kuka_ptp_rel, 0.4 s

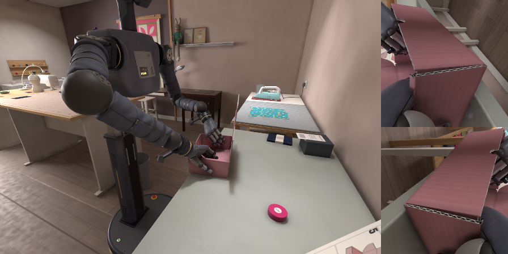R joints 72 45 -126 108 -22 -26 34, 476 -126 888, 72 -5 -69, -6 99 -13, 4, tips 14 42 122, 21 61 124, 4 61 124, -13 60 121, -28 61 109. L joints -3 31 -32 115 21 -44 -60, 451 125 893, 68 17 -71, -13 99 11, 7, tips 13 -47 123, 20 -69 124, 4 -68 123, -12 -71 121, -28 -74 109. Torso joints 834. Base. Camera 637 -700 1316, -37 85 -37, 92 39 -1

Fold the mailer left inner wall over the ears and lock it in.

R: PTP_REL {A1 -0.04, A2 0.13, A3 -0.06, A4 0.37, A5 -0.11, A6 -0.35, A7 -0.11}
R: GRIP(0.4)
L: PTP_REL {A1 0.10, A2 0.51, A3 0.41, A4 2.39, A5 -0.01, A6 -2.04, A7 0.76}
L: GRIP(0.3)
L: SET_ring({ring_x 0.0, ring_y 4.8, ring_z -1.1})
